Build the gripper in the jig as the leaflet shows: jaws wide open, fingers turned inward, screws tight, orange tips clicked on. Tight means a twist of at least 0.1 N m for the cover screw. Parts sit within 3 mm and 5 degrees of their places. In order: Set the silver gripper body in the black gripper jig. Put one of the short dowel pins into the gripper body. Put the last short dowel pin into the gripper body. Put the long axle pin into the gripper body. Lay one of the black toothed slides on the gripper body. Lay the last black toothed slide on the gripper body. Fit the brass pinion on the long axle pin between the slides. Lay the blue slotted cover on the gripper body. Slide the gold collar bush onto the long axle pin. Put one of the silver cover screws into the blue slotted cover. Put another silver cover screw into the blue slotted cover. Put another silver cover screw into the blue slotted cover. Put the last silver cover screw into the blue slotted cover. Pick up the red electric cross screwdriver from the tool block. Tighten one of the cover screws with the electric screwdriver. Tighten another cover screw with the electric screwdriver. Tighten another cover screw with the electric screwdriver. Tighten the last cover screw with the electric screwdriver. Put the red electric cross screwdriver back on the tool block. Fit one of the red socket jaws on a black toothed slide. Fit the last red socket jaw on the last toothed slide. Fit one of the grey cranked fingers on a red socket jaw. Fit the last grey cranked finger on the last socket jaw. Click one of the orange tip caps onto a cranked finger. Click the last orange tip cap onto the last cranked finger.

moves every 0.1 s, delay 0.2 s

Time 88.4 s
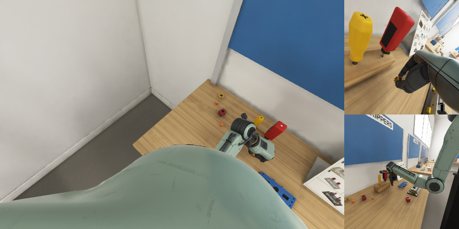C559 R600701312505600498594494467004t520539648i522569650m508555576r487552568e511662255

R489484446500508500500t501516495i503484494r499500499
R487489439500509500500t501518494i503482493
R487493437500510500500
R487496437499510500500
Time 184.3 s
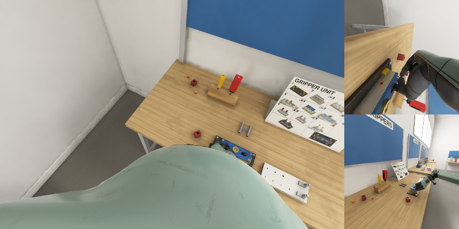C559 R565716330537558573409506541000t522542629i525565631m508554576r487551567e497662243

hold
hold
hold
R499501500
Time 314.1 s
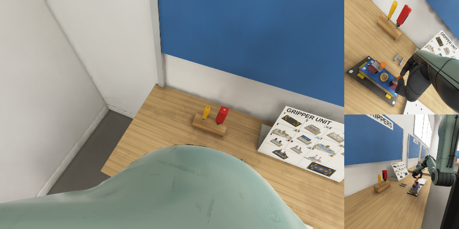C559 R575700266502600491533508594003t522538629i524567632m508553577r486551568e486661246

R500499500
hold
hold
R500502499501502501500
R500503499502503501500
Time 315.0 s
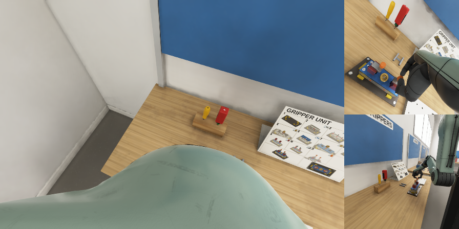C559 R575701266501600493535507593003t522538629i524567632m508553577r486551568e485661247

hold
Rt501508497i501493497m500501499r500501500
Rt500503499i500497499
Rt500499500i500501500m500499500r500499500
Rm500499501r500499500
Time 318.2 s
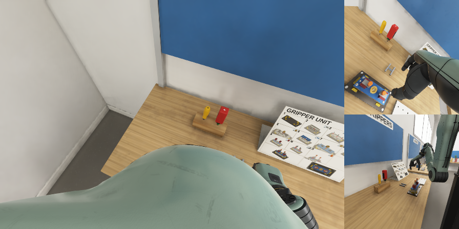C559 R576671275501600492535507593047t521511649i519602650m508552590r487548580e501663245

hold
hold
hold
hold
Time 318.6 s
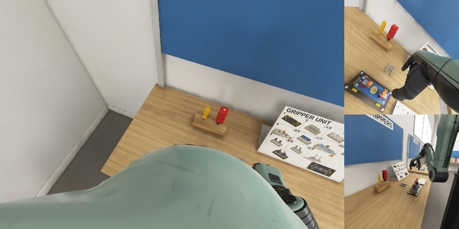C559 R576671275501600493535507593047t520511649i519602650m508552590r487548580e501663245

hold
hold
hold
hold
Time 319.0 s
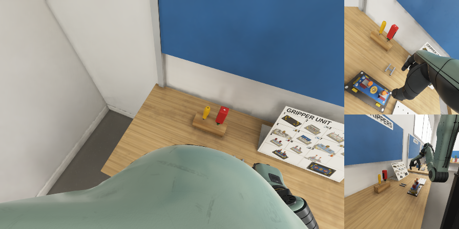C559 R576671275501600493535507593047t520511649i519602650m508552590r487548580e501663245

hold
hold
hold
hold
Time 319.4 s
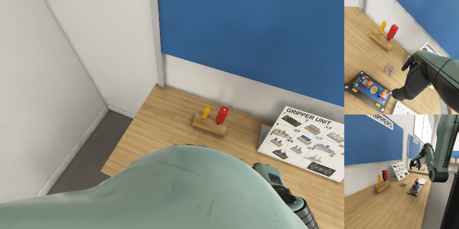C559 R576671275501600493535507593047t520511649i519602650m508552590r487548580e501663245

done
